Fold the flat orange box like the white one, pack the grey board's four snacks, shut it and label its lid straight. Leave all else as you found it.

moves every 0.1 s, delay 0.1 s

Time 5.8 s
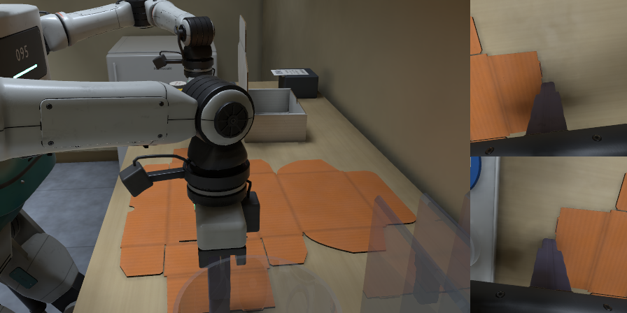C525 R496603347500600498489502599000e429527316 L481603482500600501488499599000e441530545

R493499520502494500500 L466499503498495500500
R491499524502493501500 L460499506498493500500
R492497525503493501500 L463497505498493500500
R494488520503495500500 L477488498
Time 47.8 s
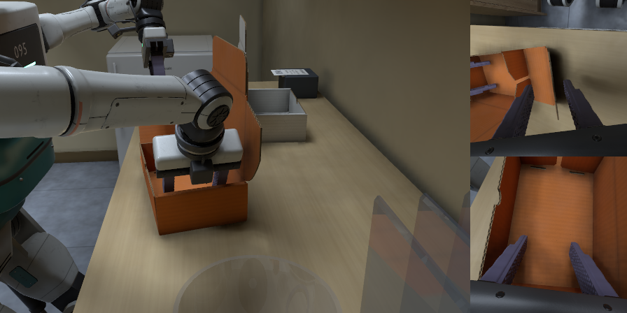C525 R482601414487586549597500526070e441527327 L460581480516585449475553581051e404535572

L505527485500500501475
L504516491500500500500
hold
L501501500
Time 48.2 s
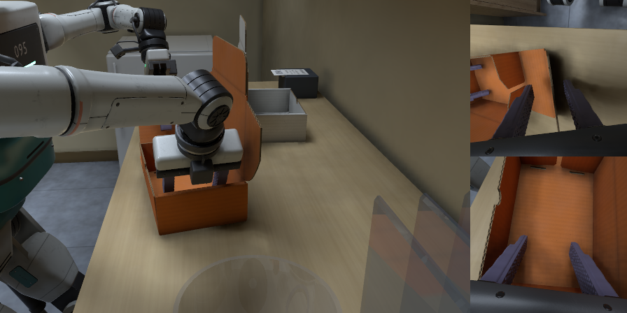C525 R482601414487586549597500526070e441527327 L462591474515585449475553581047e409537570

hold
hold
L501500500500500500475
hold
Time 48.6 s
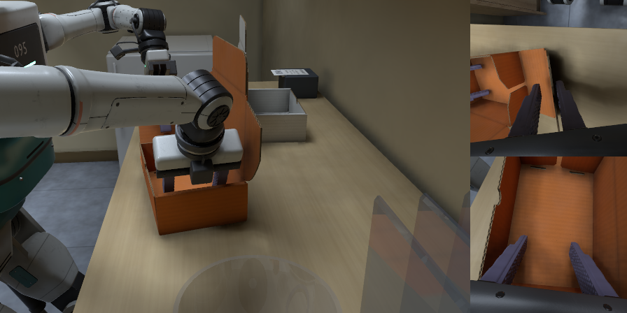C525 R482601414487586549597500526070e441527327 L462591474516585449475553581015e409537570

hold
hold
hold
hold
L502500497500500501500
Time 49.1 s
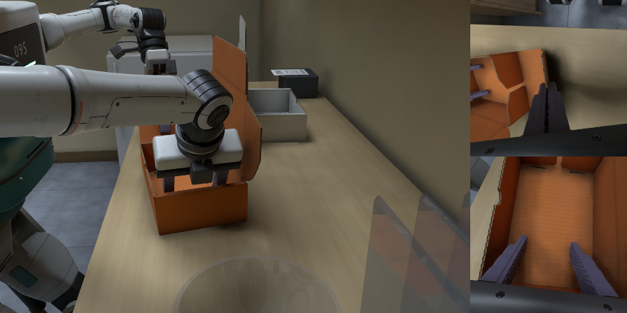C525 R482601414487586549597500526070e441527327 L462591474515585450475553581002e409537570

L503493494506500502500
L505486490512500504500
L506483486515500505500
L506484485515500505500
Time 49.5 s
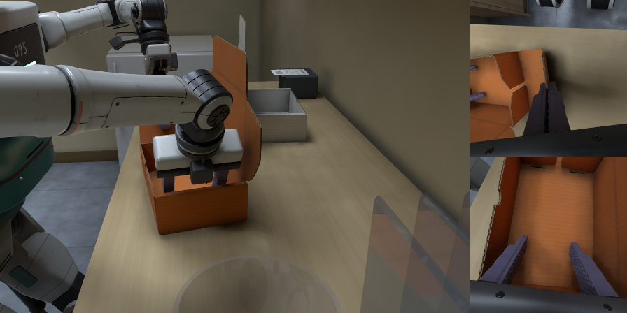C525 R482601414487586549597500526070e441527327 L462587472511592463473539588002e418533566

L506485483514500505500
L507486482514500505500e534472458
L507487481514500505500
L508489480514500505500
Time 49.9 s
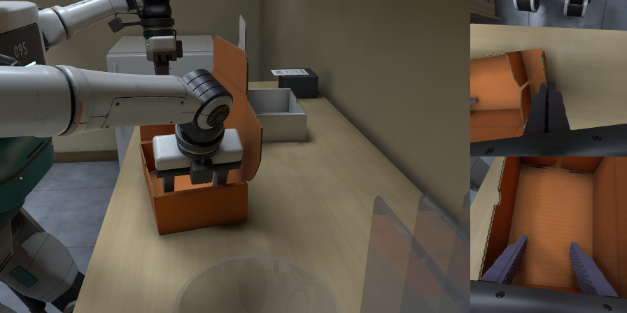C525 R482601414487586549597500526070e441527327 L464580466504599487471513595002e436520548

L508491479515500504500
L507493480513500504500
L505496486507500502500
L502501495
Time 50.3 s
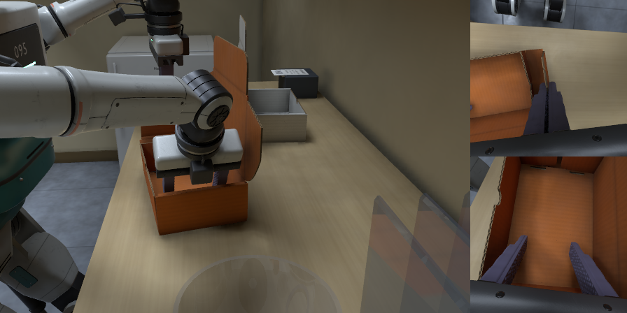C525 R482601414487586549597500526070e441527327 L467575459496599510471489595002e447512526

L499509507493500498500
L496516516488500496500
L495520519485500495500
L496520517486499496523
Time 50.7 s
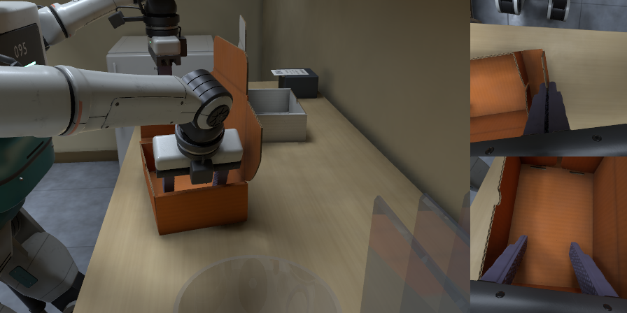C525 R482601414487586549597500526070e441527327 L465578463499600503471497596002e445514532

L498513509491499498500
L500506501496500499500
hold
L501500500500500500525
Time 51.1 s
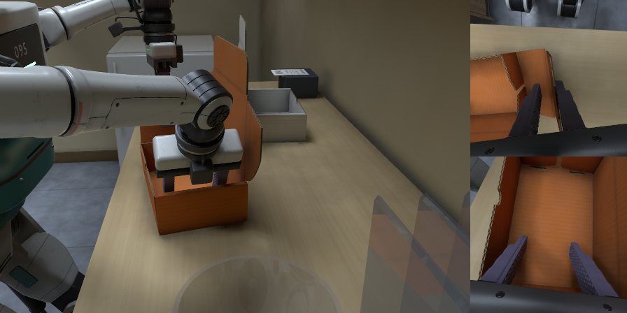C525 R482601414487586549597500526070e441527327 L464583467503599490471511595025e438520546

hold
hold
hold
L501499500500500501505
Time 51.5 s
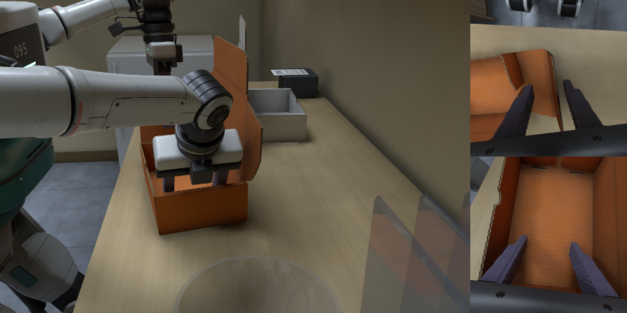C525 R482601414487586549597500526070e441527327 L464583468503599490471511595050e438520546

L501488501
L501476503500500500505e495487500
L501471503e494485500
L500473504499497501506e494489501
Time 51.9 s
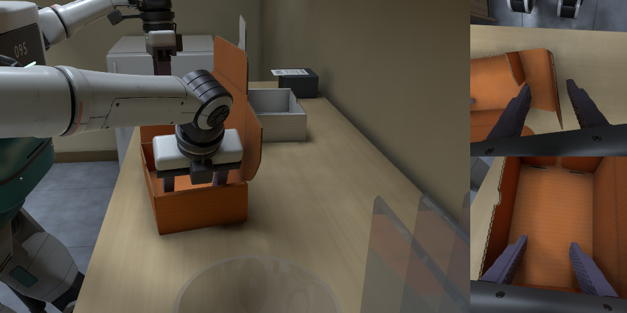C525 R482601414487586549597500526070e441527327 L464576468503599490471511595060e437517546

L500484507496485504500e491496508
L499495511493472507506e486503516
L499502512492465509500e483507521
L499503512492464509506
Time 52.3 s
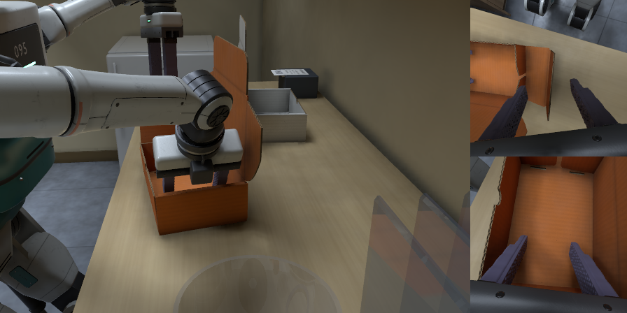C525 R482601414487586549597500526070e441527327 L463570472500599483444514582072e433515549

L499503512491465508500
L499504512491465508506
L499506513491464509500
L499507512492464509506
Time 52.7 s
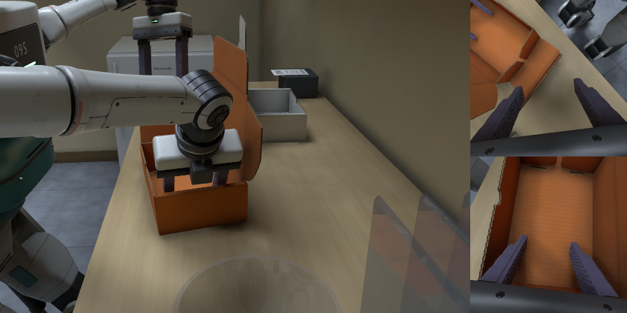C525 R482601414487586549597500526070e441527327 L462571477501595470409513539084e424520559

L499510513492465509500e472510519
L500516513491465508505
L501530513491466508500
L502544511493468508500
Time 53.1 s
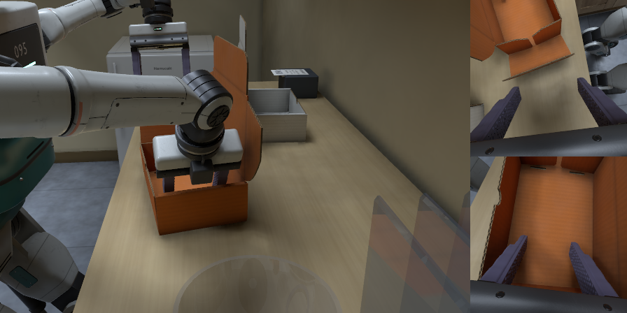C525 R482601414487586549597500526070e441527327 L461577483509591460401503486095e412525568

L504555501495478506500
L505556491497489503500
L504536492499496501500
L502513497
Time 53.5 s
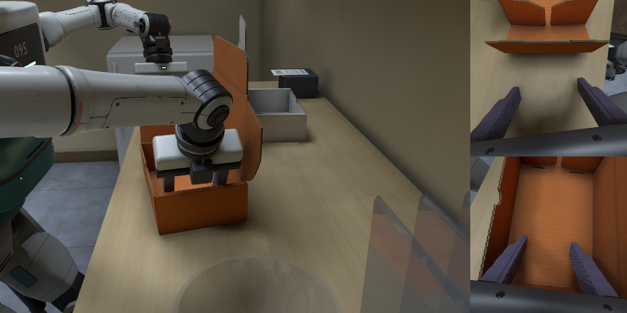C525 R482601414487586549597500526070e441527327 L462599482513589456409493459095e407534571

hold
hold
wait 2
L504497488498496505500e514492493
L506494477496493511500
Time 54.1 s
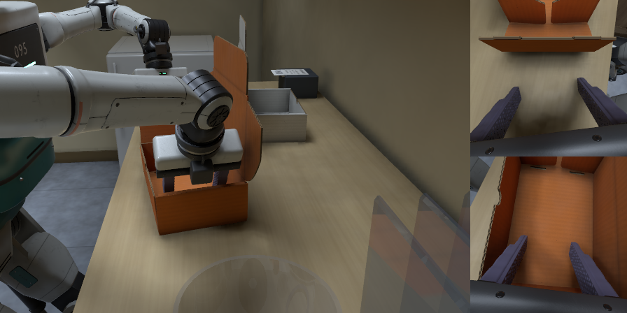C525 R482601414487586549597500526070e441527327 L462600482514589457409494459095e408535571

L505493478495494515500
L501492484495497518500
L500490485495498518500
L501488481495497518500
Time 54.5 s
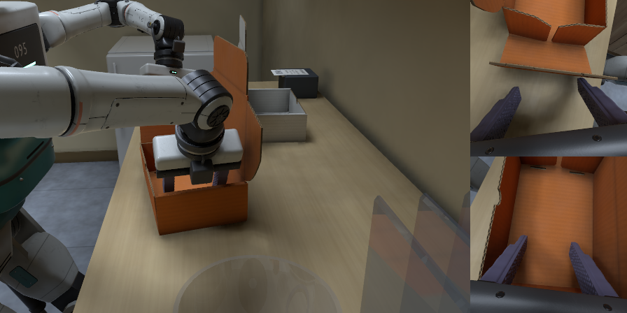C525 R482601414487586549597500526070e441527327 L464597474499587451416473453095e418532565

L503486472495495516500
L507483462495492511500
L511485459498489502500
L513488461501486493500e512480485
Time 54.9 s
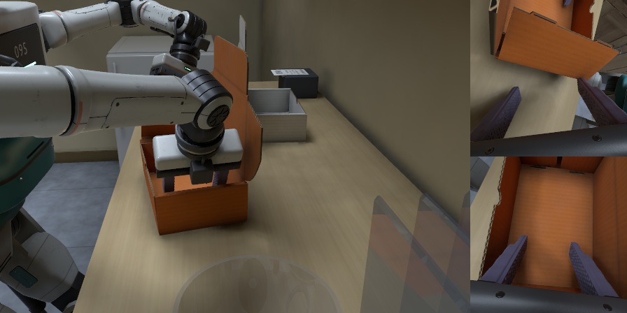C525 R482601414487586549597500526070e441527327 L465590462483581444429451450095e429531558

L512493470504487488500
L511499479507489487500
L510504487511493488500
L508507494514497488500
